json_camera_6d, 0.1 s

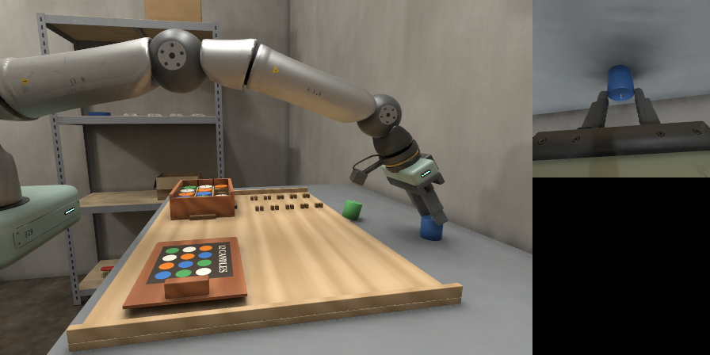R 324 71 554, 54 82 18, -7 -17 98, 37. Base. Camera 1013, -1 -99 -16
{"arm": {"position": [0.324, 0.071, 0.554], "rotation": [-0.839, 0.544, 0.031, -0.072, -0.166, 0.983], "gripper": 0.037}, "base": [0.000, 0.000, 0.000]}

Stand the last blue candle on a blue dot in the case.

{"arm": {"position": [0.324, 0.064, 0.553], "rotation": [-0.839, 0.544, 0.032, -0.071, -0.167, 0.983], "gripper": 0.027}, "base": [0.000, 0.000, 0.000]}
